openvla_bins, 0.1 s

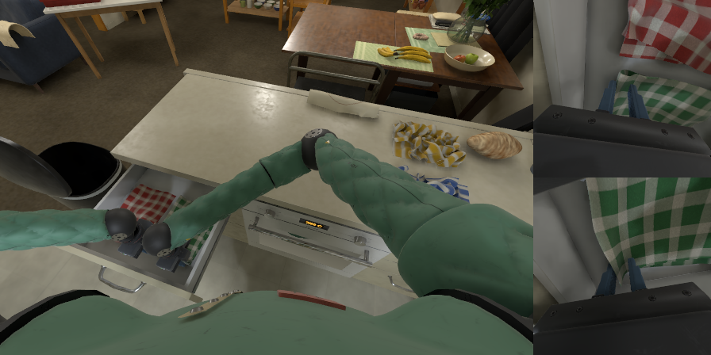R -289 286 759, -1 57 82, 30 -78 55, 22. L -409 248 772, 0 57 82, 30 -78 55, 22. Base. Head 0 55. Camera 1580, 0 -57 -82

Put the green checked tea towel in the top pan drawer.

128 128 128 128 128 128 61 128 128 128 128 128 128 61 128 128 128 128 128
